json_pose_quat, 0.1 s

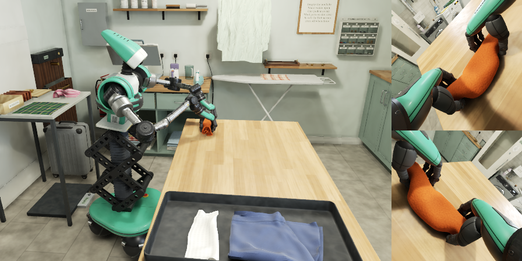R 562 -78 169, -1 4 -100, 93 36 1, 41, tips 16 10 126, 21 64 125, 4 68 125, -13 65 121, -28 67 109. L 551 72 170, 0 -5 -100, -93 36 -2, 30, tips 16 -23 124, 21 -67 125, 4 -69 125, -12 -64 122, -28 -65 109. Base. Camera 717 -1901 879, -12 92 -37, 99 12 0
{"right": {"position": [0.562, -0.078, 0.169], "rotation": [0.017, -0.565, -0.825, -0.015], "gripper": 0.041, "thumb": [0.016, 0.010, 0.126], "index": [0.021, 0.064, 0.125], "middle": [0.004, 0.068, 0.125], "ring": [-0.013, 0.065, 0.121], "little": [-0.028, 0.067, 0.109]}, "left": {"position": [0.551, 0.072, 0.170], "rotation": [0.013, 0.567, -0.823, 0.020], "gripper": 0.030, "thumb": [0.016, -0.023, 0.124], "index": [0.021, -0.067, 0.125], "middle": [0.004, -0.069, 0.125], "ring": [-0.012, -0.064, 0.122], "little": [-0.028, -0.065, 0.109]}, "base": [0.000, 0.000, 0.000]}

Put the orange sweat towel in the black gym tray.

{"right": {"gripper": 0.036, "thumb": [0.016, 0.014, 0.125], "index": [0.021, 0.061, 0.124], "middle": [0.004, 0.065, 0.124], "ring": [-0.013, 0.062, 0.121], "little": [-0.028, 0.064, 0.109]}, "left": {"position": [0.551, 0.072, 0.169], "gripper": 0.028, "thumb": [0.015, -0.024, 0.124], "index": [0.021, -0.066, 0.125], "middle": [0.004, -0.068, 0.125], "ring": [-0.012, -0.062, 0.122], "little": [-0.028, -0.064, 0.109]}}
